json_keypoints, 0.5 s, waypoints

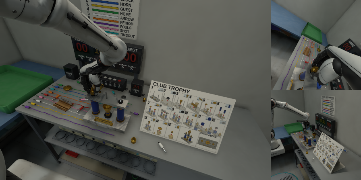R 539 81 202, -1 -1 -100, 31 95 -1, 18, tips 21 47 176, 34 86 178, 9 86 178, -14 57 89, -30 56 80. Base. Camera 92 -240 634, 77 16 -62, 26 -96 8
{"arm": {"points": [540.2, 81.5, 321.8, 533.1, 63.0, 202.0, 544.8, 98.9, 201.7], "thumb": [20.7, 47.0, 176.3], "index": [34.0, 86.2, 177.8], "middle": [8.9, 86.0, 177.6], "ring": [-13.9, 57.2, 89.3], "little": [-29.8, 56.1, 79.9]}, "base": [0.0, 0.0, 0.000]}

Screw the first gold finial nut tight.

{"arm": {"points": [537.7, 82.1, 322.2, 527.5, 74.8, 202.3, 546.2, 87.7, 202.1], "thumb": [22.9, 61.0, 172.3], "index": [32.8, 79.9, 175.8], "middle": [8.7, 80.4, 175.6], "ring": [-13.7, 58.1, 82.5], "little": [-29.7, 57.8, 74.3]}, "base": [0.1, 0.0, 0.000]}
